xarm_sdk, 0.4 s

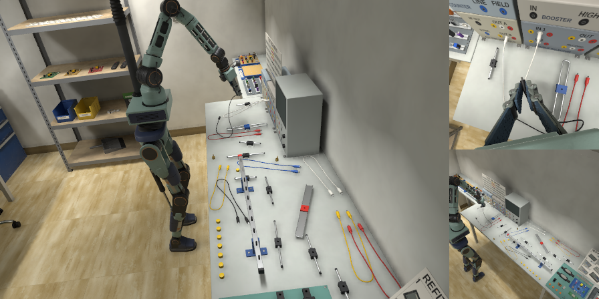R 504 184 187, 35 18 -92, 47 -88 1, 11. Base. Camera 387 -1681 994, 0 84 -55, 99 -6 -10
arm.set_servo_cartesian([503.5, 184.4, 186.7, 179.4, -23.0, 28.1])
arm.set_gripper_position(67)
base.move(0.0, 0.0, 0.0)

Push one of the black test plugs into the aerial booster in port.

arm.set_servo_cartesian([590.9, 204.4, 209.5, 179.6, -29.0, 4.9])
arm.set_gripper_position(34)
